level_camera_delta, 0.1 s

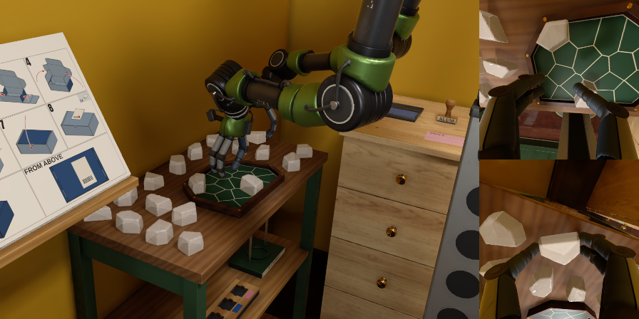R 78 609 1545, -1 100 0, 100 1 -8, 58, tips 0 -38 145, 12 37 147, -12 38 147. L -8 557 1166, -15 99 -7, 60 15 78, 43, tips 0 31 145, 12 -30 146, -12 -30 147. Base. Camera 641, 2 42 91, 100 -4 0

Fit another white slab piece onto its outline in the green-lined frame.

R500472498500499500485t500510499i500491499m500491499 L413502466505472510501t500500500i500500500m500500500 B500500500
